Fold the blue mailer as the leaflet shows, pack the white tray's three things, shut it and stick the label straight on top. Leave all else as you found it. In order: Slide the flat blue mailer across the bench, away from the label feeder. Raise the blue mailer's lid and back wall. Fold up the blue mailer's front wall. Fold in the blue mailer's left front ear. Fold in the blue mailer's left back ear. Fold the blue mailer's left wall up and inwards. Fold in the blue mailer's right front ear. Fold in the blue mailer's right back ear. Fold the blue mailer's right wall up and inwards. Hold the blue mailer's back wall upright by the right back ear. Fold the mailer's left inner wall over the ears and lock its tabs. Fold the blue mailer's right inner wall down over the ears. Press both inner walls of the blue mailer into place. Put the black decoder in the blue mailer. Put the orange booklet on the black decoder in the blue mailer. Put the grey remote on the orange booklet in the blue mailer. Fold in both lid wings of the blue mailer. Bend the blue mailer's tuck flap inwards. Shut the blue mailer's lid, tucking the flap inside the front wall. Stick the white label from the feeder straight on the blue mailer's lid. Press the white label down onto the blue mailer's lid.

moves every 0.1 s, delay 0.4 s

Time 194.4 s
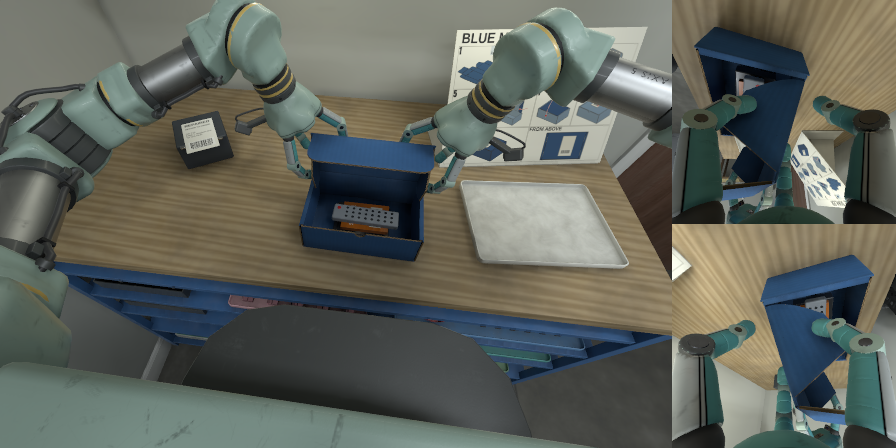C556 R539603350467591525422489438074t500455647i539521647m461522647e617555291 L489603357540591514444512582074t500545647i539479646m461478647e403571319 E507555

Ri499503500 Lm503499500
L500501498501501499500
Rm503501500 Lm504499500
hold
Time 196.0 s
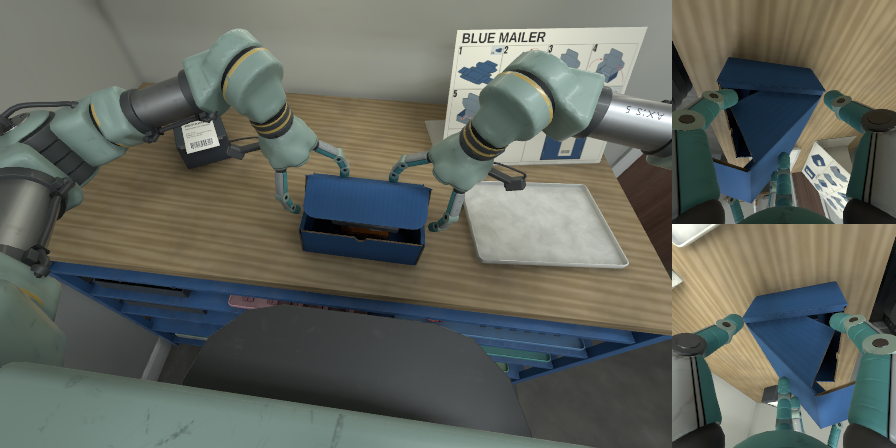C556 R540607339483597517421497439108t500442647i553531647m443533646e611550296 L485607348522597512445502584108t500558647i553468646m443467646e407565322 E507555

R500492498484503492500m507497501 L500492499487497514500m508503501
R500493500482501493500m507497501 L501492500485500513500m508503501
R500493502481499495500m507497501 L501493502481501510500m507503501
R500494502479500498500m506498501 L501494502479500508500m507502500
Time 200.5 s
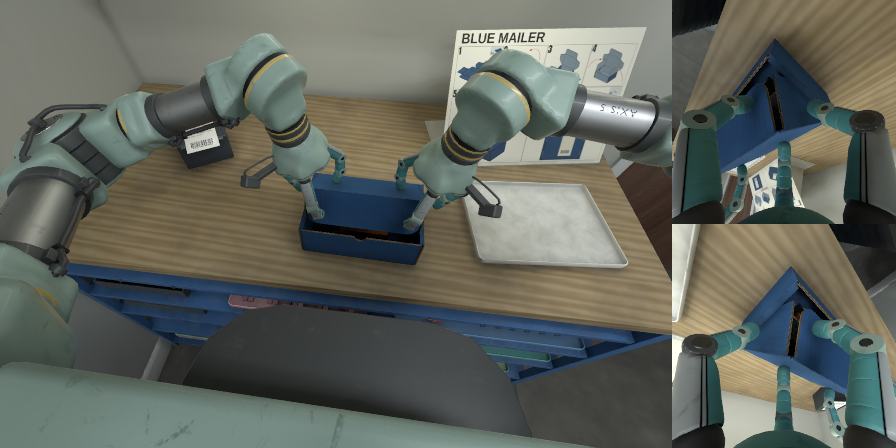C556 R534608335484597516402486489067t500461646i538521646m463521646e609553299 L489608342520597513411513544067t500537645i539478646m464480646e411570323 E507555

Ri498500500 Li498501500
hold
hold
R500504497507499500500i497499499m500500499 L500504497507501497500
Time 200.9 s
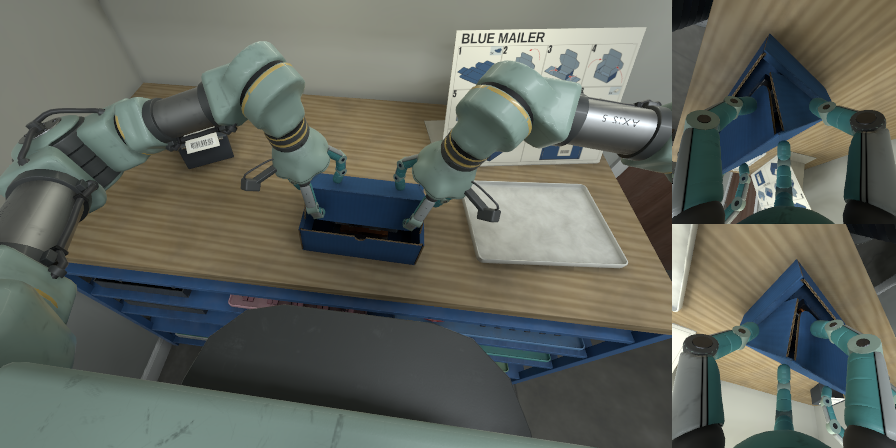C556 R534608336484596522402487486067t500459647i537521647m464521647e609554298 L490608343522596516412512547068t500541647i537479647m464479647e410571323 E507555

R500508495512498501500 L499509495514502493500i497502500
R499511493515498501500 L499512493516502492500
R499511493514498501500 L499511493515503492500
R499511494513498502500 L499511494512503493500
R499511494511498503500 L499511495509503493500
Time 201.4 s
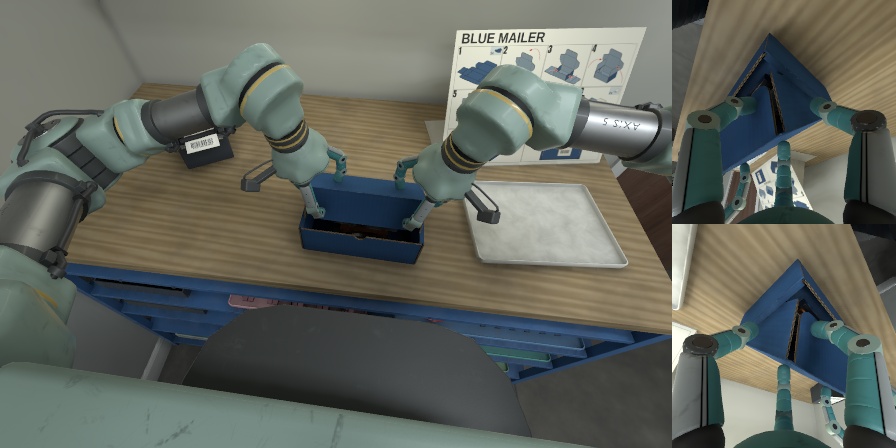C556 R534609335483595525402487485067t500459647i536521647m464521647e610554298 L490608343523595519413512548068t500542647i536479647m464479647e410571322 E507555

R500510494507498504500i499499500m502501500 L499511495i499501500m501500500
R499508494502499503500 L499509495501502497500
R499505495495499501500 L499506495494500501500
R499503495489501499500e493493507 L500502495487499506500
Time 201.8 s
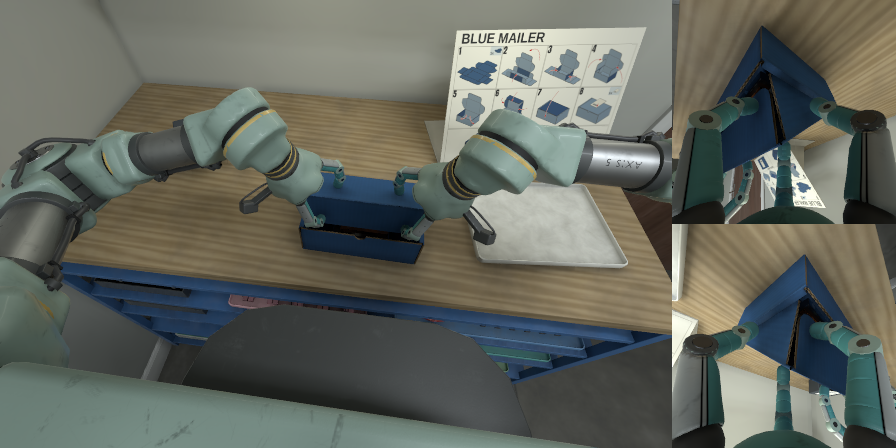C556 R534613334481590540403488480067t500459647i535521646m463520646e613559294 L490613341533588533416512552068t500542647i535480647m463479647e403579317 E507555

R498500496481503495500i499499500m504501500 L501499495481496512500i498500499
R497497496475506492500 L502496494477493517500m503500500
R496496496473507491500m505500500 L503496494477492519500
R496497496474507490500m505500500 L503496494479492518500m504500500
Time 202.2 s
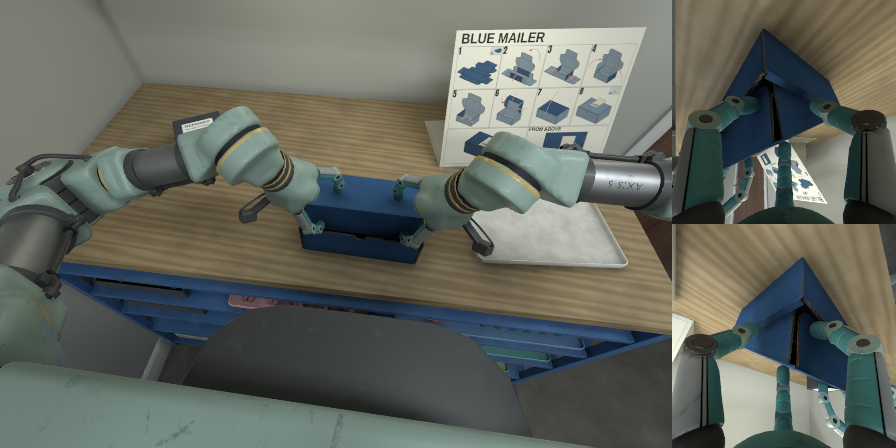C556 R534615333478589540403485480068t500459647i536521646m462520646e615562293 L489615340535588532416514553069t500542647i536480647m462479647e401582315 E507555

R496499495479506491500i498499500 L502499494483493516500i499500500
R496502494483505491500i499500500m504499500 L502502494487495514500i501500500
R497506494487503492500i500501500 L501506494491496512500m503500499
R497508495490501492500 L501508495493498510500
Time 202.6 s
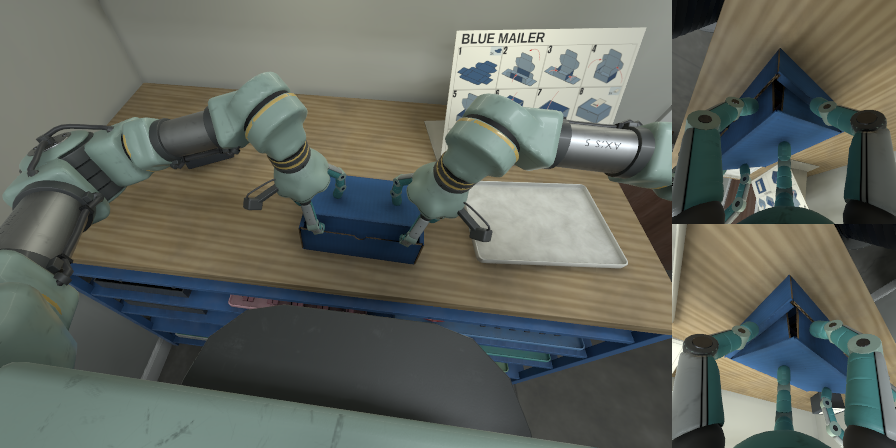C556 R533615331488598515401490490067t500459647i536520647m464521647e607556300 L489615338516598510410510543068t500542647i535479646m463479647e413573323 E507555

R498510497491500494500 L501510497493499508500
R499510498492500496500 L501509499493500506500m500501500
R500508499494500498500 L500507499m499501500
Rm501499500 Lm498500501
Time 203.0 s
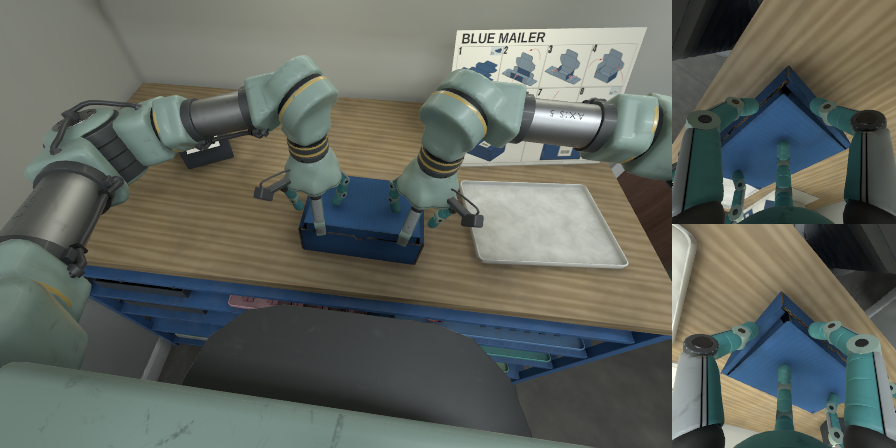C556 R533616329496600500400496495065t500459647i535520646m465521647e601554304 L490616336503600499408503538066t500542647i535480646m465479646e419570326 E507555

R500502498498500500500
Rm500499500 Lm497500501
hold
Rm500500501 Lm497500501
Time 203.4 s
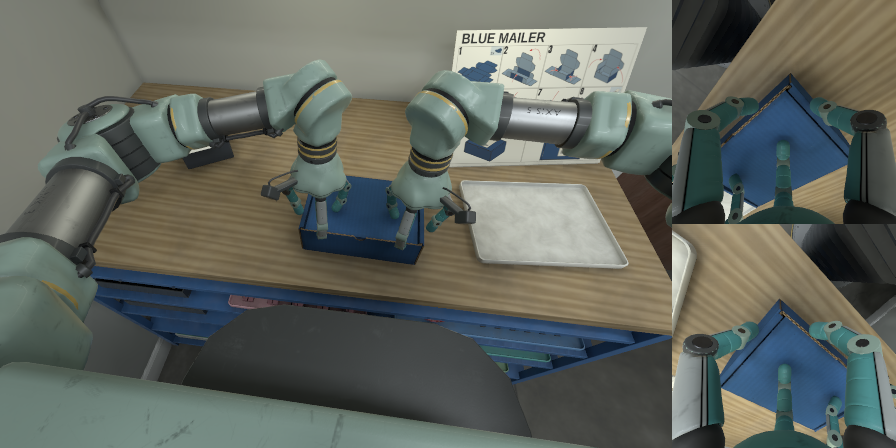C556 R532619329500600492400500495065t500459647i535521646m466521646e597554306 L490619336497600492407500537066t500542647i536480646m466479646e423569327 E507555

R501499499t500503500i497498500m503499501 L499498499500500500500t500496500i497502500m502502501
R503481501502501498500t500508498i491495498m508495499 L494479502504502499500t500488500i490506500m509506501
R508462504504501497500t500518495i479487493m521488494 L486461506509503497500t500488500
R519452515507501496500t500526491i470482486m530482486 L469457516514504495500t500488500i490506500m511506500
R531454525509501496500t500495502i506503502m494503502 L451467524516505494500t500497499i496502499m505503498
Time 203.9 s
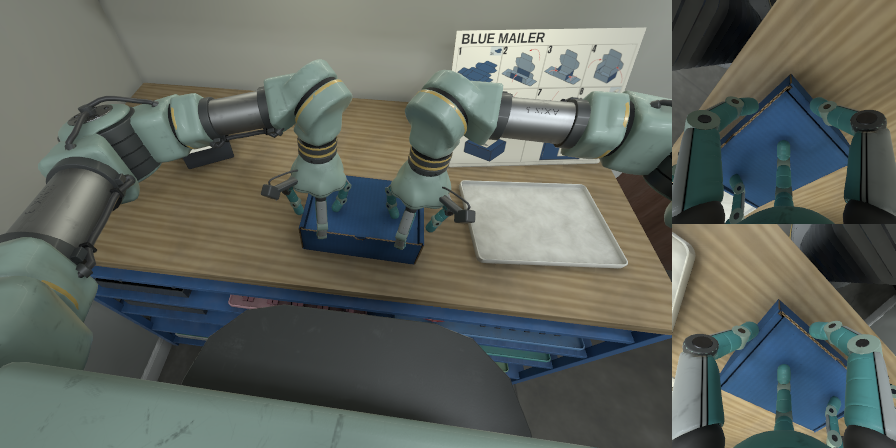C556 R532619329500600492400499495065t500459647i535521646m465520646e597554307 L490619336497600492407500538066t500542647i536480646m466480646e423569327 E507555

R541464534509502496500 L437482532517505493500t500490497i488507496m513507495
R548471541509502496500 L430491536516505494500t500498500i499500500m502501500
R551476544508502496500 L428495538516505494500t500491498i490505497m510506497
R550479542508501496500m497502500 L428497539516505495500t500503501i503498502m496498502
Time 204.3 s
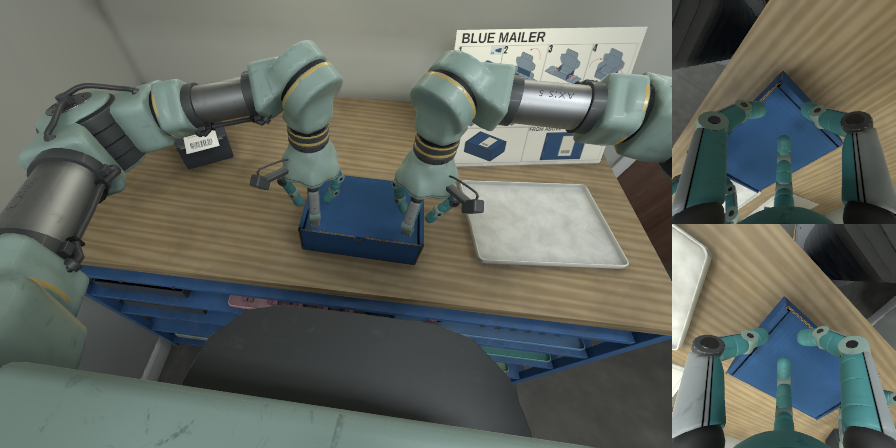C556 R535609331503600496400502496016t500480641i512507638m488507639e599545305 L484609338500600501409500540042t500528647i525486646m475486647e413562325 E507555

R537484531506501497500 L428497539516505495500t500503501
R522490517 L428498538516504495500
L428497538516504494500
L427498538516504494500m499499501
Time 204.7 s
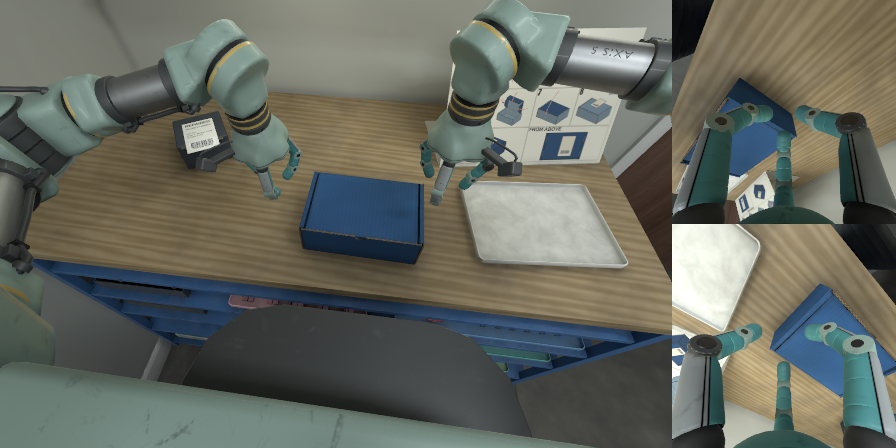C556 R550600345507600505400507498058t500463647i532518646m468518647e605538301 L464607351508598518411499545026t500522645i518489644m483490644e392562314 E507555

L427497539516505494500
R501499499 L429497538515505495500
L435497535514504495500
L445497529513503496500
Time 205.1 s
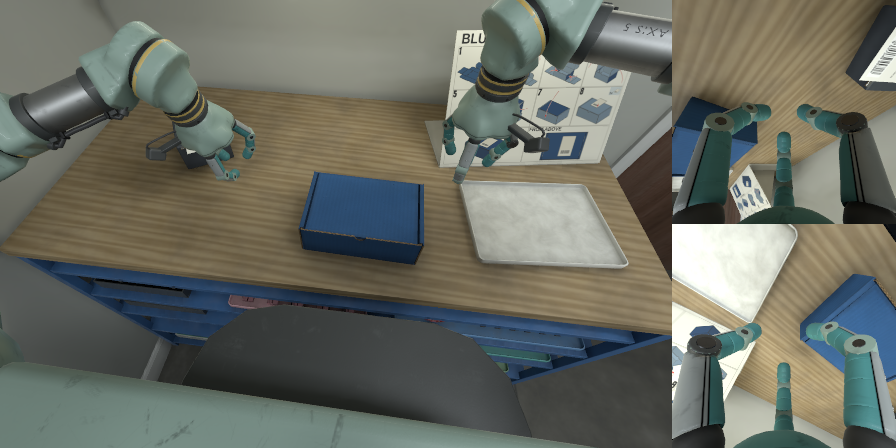C556 R557597351509599509400509499059t500462647i532518647m467519647e606537300 L442606363515593533413497549035t500526646i522487646m478487646e377563300 E507555

L463498519
L480498510
hold
hold
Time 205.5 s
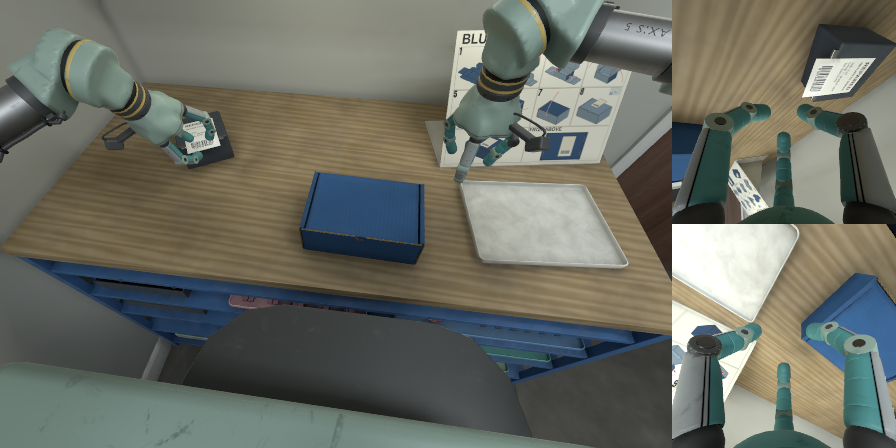C556 R558597351509599509400509499059t500462647i532518647m467519647e606537300 L421606376523586546415494553036t500526646i522487646m478487647e369564289 E507555

hold
hold
hold
hold
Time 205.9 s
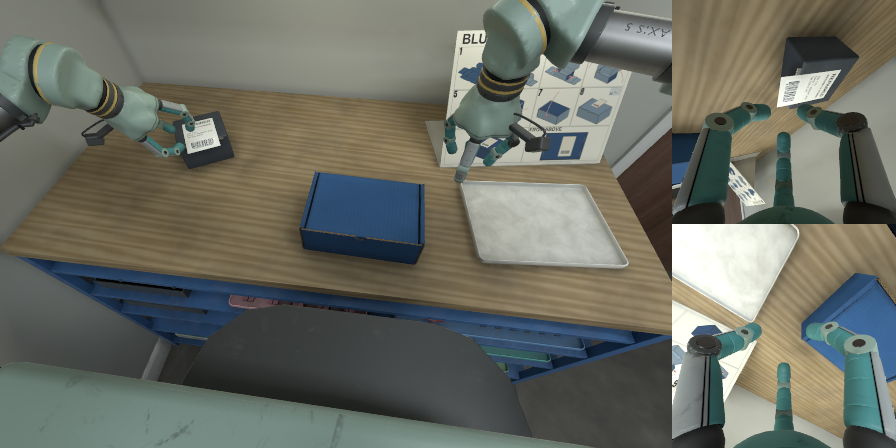C556 R558597351509599509400509499059t500462647i532518647m467519647e606537300 L414606380525583550416492554036t500526646i522487646m478487647e368564287 E507555

L502498498
hold
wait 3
L501503499507500497500
L500509498513500494500
